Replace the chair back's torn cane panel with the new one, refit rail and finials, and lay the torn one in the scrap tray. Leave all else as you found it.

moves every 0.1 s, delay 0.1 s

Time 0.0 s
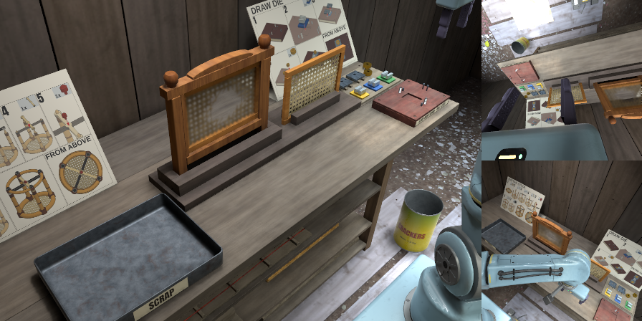C539 R604599474501600500425501434072e596550393

hold
B505500500
B518500500
B531500500
B537500500
B530501500
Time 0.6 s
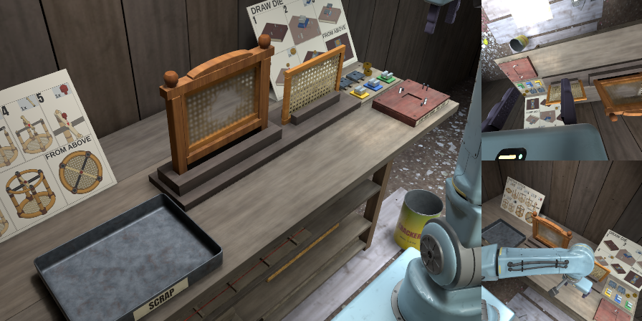C539 R597599482501600500425501434072e589550401

B516501500
hold
hold
hold
hold
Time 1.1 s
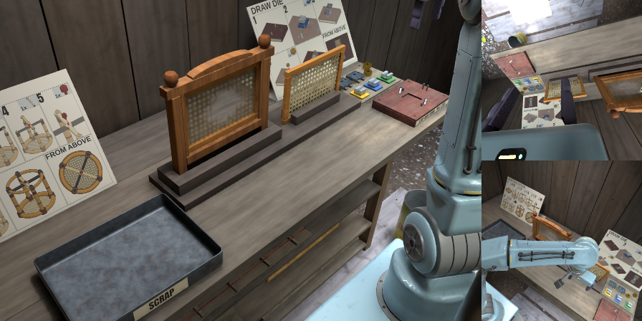C539 R594599485501600500425501434072e586550404

hold
hold
R495501502500508500471
R489502504500518500500
R481503506500529500500
R477504507500537500500
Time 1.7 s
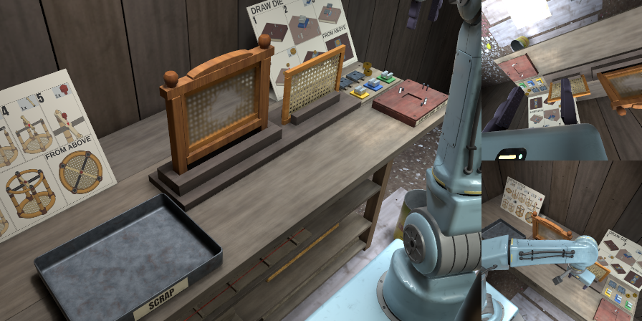C539 R591600486501600500414501449050e585550405

R475505508500541500500
R475505509500542500500
R474505509500543500500
R473505509500543500500
R473506509499544500500
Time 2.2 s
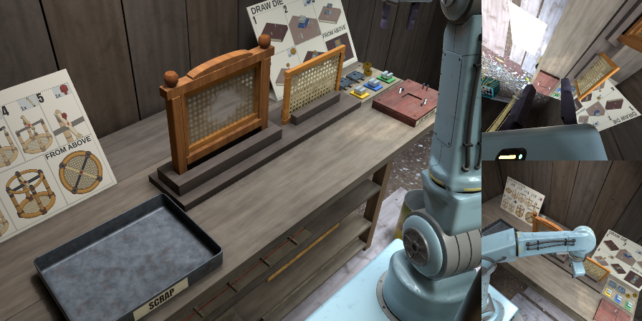C539 R577602491501600500403501524043e580552410

R474505509500543501500
R474505508500543500500
R473505508500544500500
R472505509500545500500
R473505509500545500500
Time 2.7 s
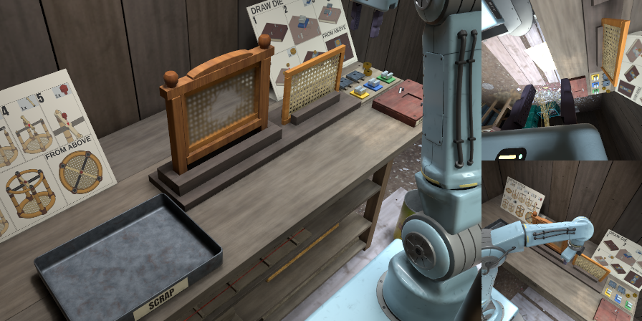C539 R562605496501600500452500588043e572554416

R472505509500546501500
R472506510500546501500
R471506510500547500500
R470506510499549500500
R469506510499550500500
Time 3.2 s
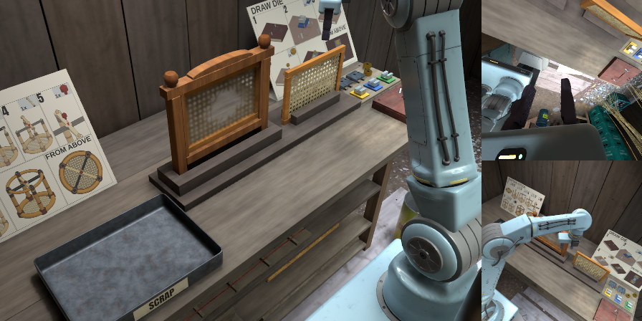C539 R547608502501600500537500593043e561560423

R470506510500550500500
R470506510500549500500
R470505510500550500500
R469506510500550500500
R472506508500544500500
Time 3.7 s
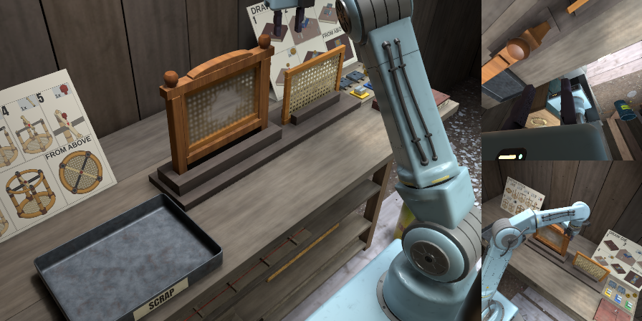C539 R530611508500600499597500523043e546569429

R478504507500536500500
R485503506500525500500e481515505
R491502503500515500500e483512502
R496501501500507500500e490507500
Re497502500
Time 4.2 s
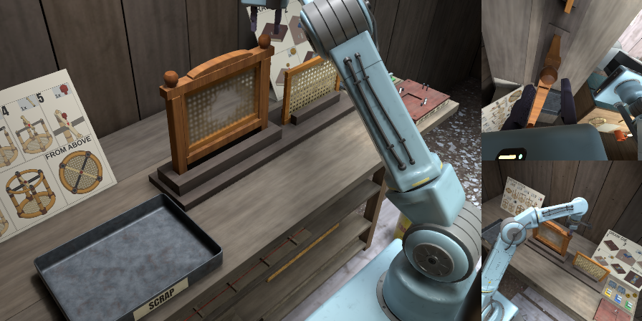C539 R521613511500600500596500472043e537576432

hold
R500500500500500500500
hold
R500500500
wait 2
R499506501
R498512501
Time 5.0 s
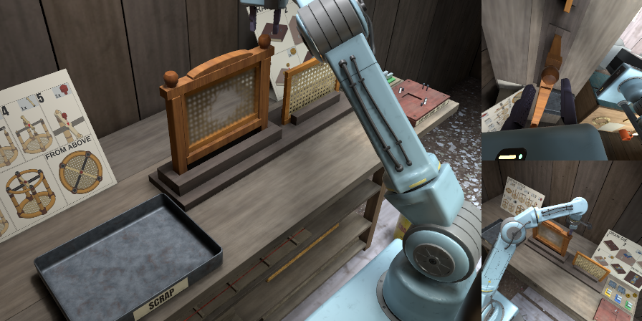C539 R521613511500600500596500472043e537576432

R498517501e488507497
R498517501e484510496
R497514501e487509497
R499509500501500500460e492505498
R500503500501500500460e496502498
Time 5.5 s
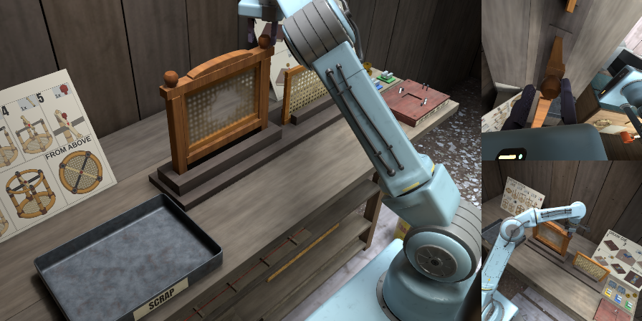C539 R520621511500600500596500472043e531580431

R499501500500500500460
R500500500500500500463
hold
hold
R500500501500498500500
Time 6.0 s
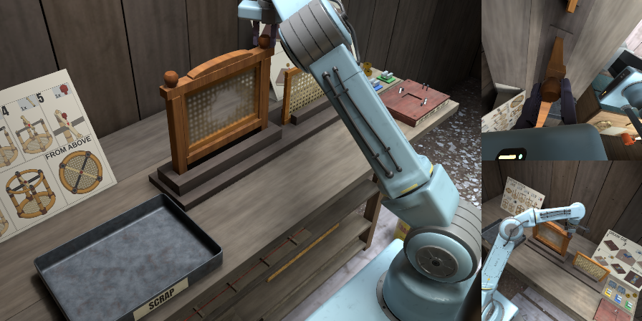C539 R519621511500600501596501472029e530580430

R500500502500487500500
R500500504500473500500
R500500505500458500500
R499500506500448500500
R497500507500444500500
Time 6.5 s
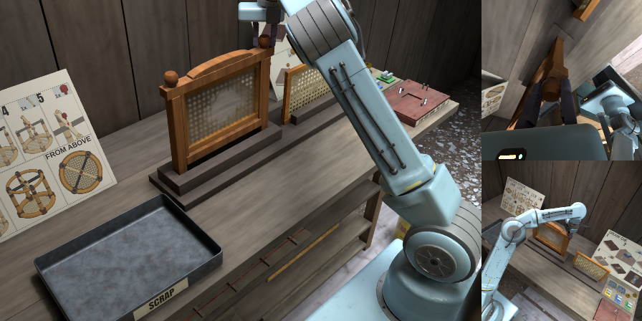C539 R519621513500600500598500520029e536578434

R496500506501443501500
R495500505501443501500
R494500504500444501500
R494500502500446500500
R494500501500445500500
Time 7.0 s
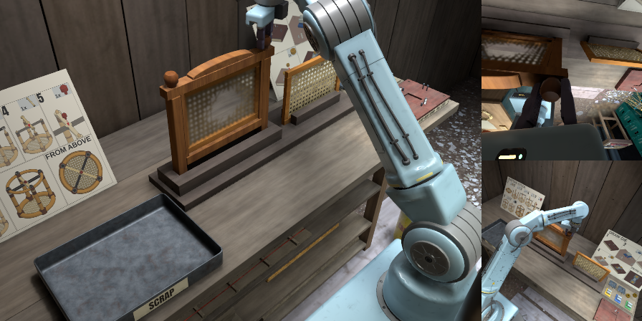C539 R517621516500600500530500595029e542577439

R494500499500445501500
R494500498500446501500
R495500497501445500500
R495500496501446500500
R496500496501446501500
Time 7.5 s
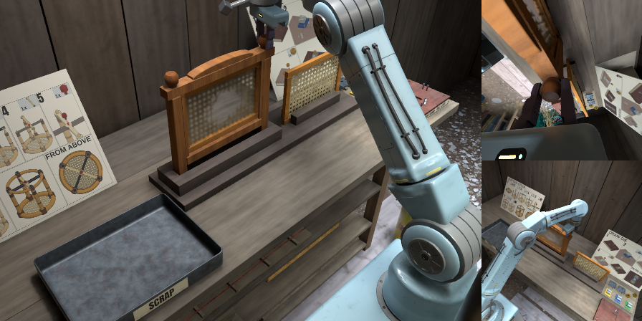C539 R514621515500600500433501574029e546576440

R497500495500445501500
R498500494500445501500
R500500494501446501500
R502500494501445501500
R503500494501444501500
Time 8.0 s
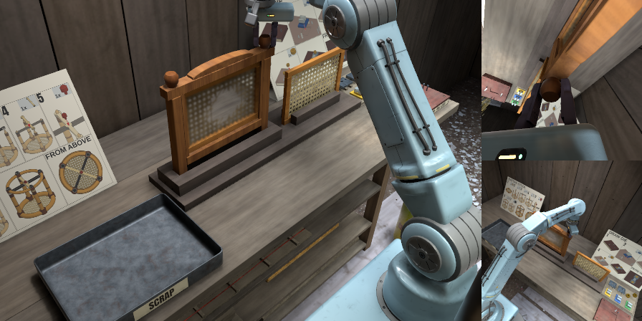C539 R512621512501600500402501480029e551573440

R504500495500446501500
R505500496500447501500
R505499497500447501500
R506499498500447501500
R507499499500447501500
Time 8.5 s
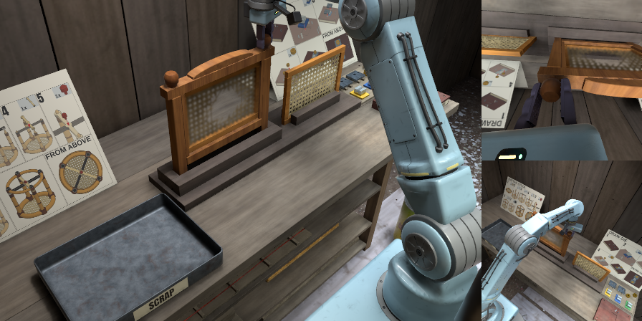C539 R515621509501600501465501406029e558570439

R507499500500448501500
R507499501500448501500
R506499502500448500500
R505499503500449500500
R504499504500451501500
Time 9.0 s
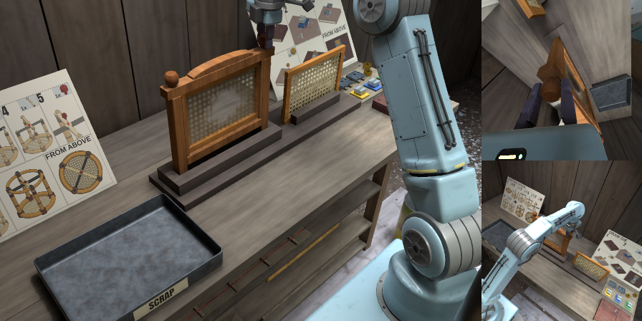C539 R518621510500600500559500419029e563570442

R504499505500450501500
R503499505500452501500
R501499504500463501500
R500499503500477501500
R500499501500489501500
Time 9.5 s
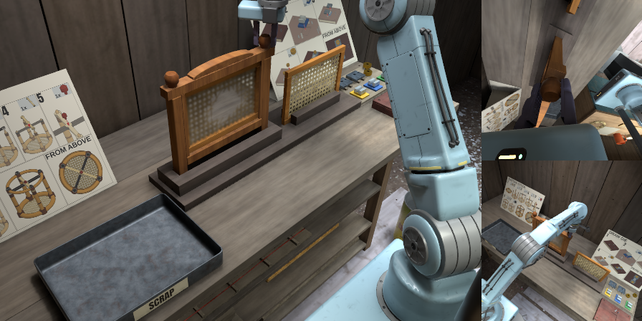C539 R520621512500600500599500486029e566572445

hold
R500499500
hold
R500499500500500500514
hold
hold
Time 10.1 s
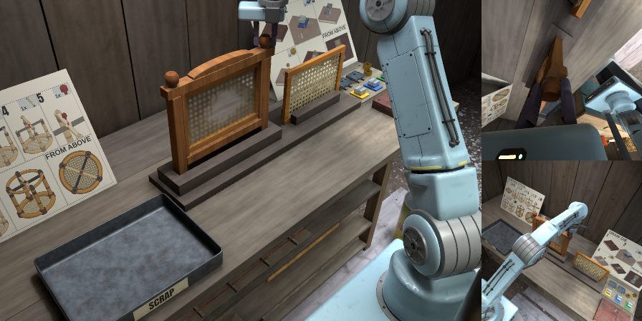C539 R520621512501600500600499492032e566572445

hold
R500501500500503501500
R502501497500514500500
R504500495500528500500
R501500493500540500500
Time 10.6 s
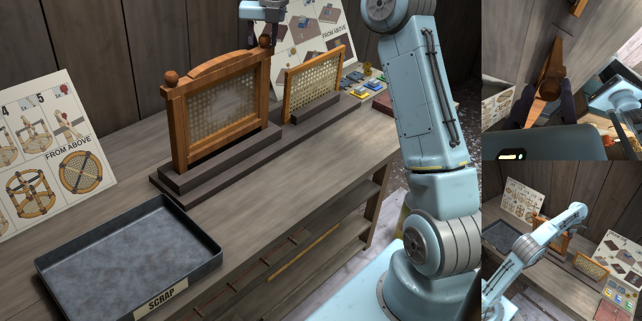C539 R520621511500600500597500478043e567571444

R498500493500547500500
R495500493499549499500
R493500494499549499500
R492500496500550500500
R492500497500550500500
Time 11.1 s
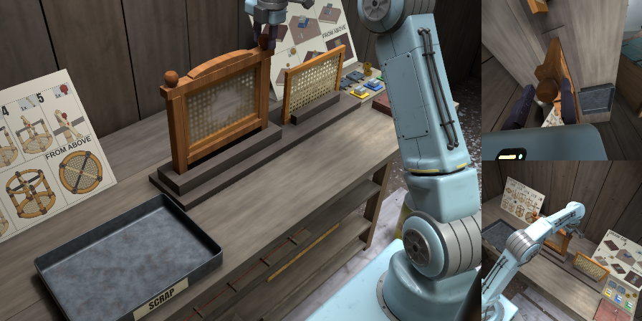C539 R518621508500600500544500410043e562569439

R492500498500551499500
R491500500499551499500
R491500502500552500500
R492500505500554500500
R492500506499554499500
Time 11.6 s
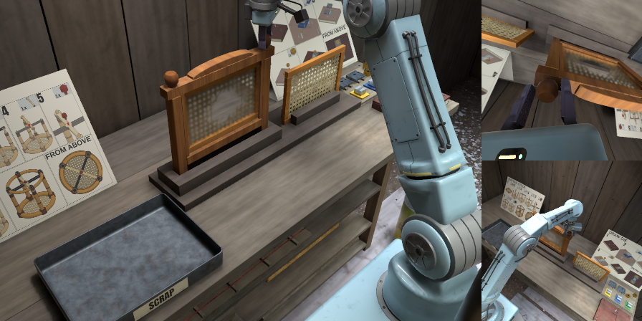C539 R514621508500600501450500413043e555570438

R493501507499554499500
R495500508500554500500
R498500508500556500500
R499500510499557500500
R501501510499558500500
